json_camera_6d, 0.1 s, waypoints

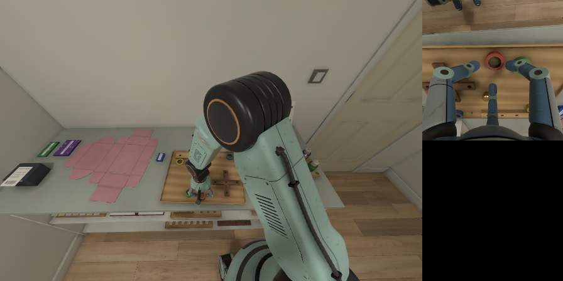R -46 257 712, 1 67 74, -84 -39 36, 53, tips 0 -35 146, 30 18 146, -30 18 146. Base. Head -8 48. Camera 766, 0 -67 -74
{"arm": {"position": [-0.046, 0.257, 0.712], "rotation": [-0.536, 0.627, -0.564, -0.844, -0.394, 0.364], "gripper": 0.053, "thumb": [0.000, -0.035, 0.146], "index": [0.030, 0.018, 0.146], "middle": [-0.030, 0.018, 0.146]}, "base": [0.000, 0.000, 0.000], "head": [-0.132, 0.831]}

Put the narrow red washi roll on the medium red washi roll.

{"arm": {"position": [-0.051, 0.260, 0.714], "rotation": [-0.534, 0.626, -0.568, -0.845, -0.397, 0.357], "gripper": 0.053, "thumb": [0.000, -0.035, 0.146], "index": [0.029, 0.017, 0.146], "middle": [-0.030, 0.018, 0.146]}, "base": [0.000, 0.000, 0.000], "head": [-0.120, 0.832]}
